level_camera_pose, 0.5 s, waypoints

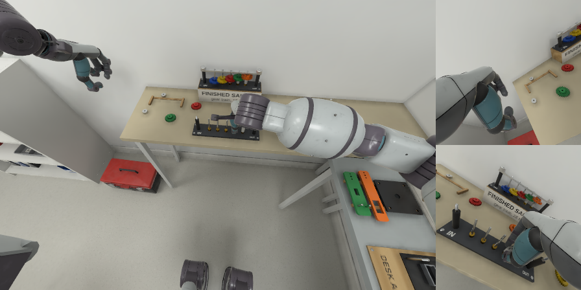R 70 532 432, -4 100 5, 9 -4 99, 4, tips 21 40 154, 24 73 156, 9 55 81. L -408 370 501, -1 100 1, -10 1 -100, 18, tips 24 -31 133, 26 -85 136, 9 -54 93. Base. Camera 576, 0 84 54, 100 0 0
R517633358496600505509496599004t500500500i500500500m500500500 L398593375499600501490501400018t500500500i500500500m500500500 B500500500

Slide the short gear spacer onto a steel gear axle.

R517633358496600505509496599010t500496500i499507499m500499508 Lt500499499m499500500
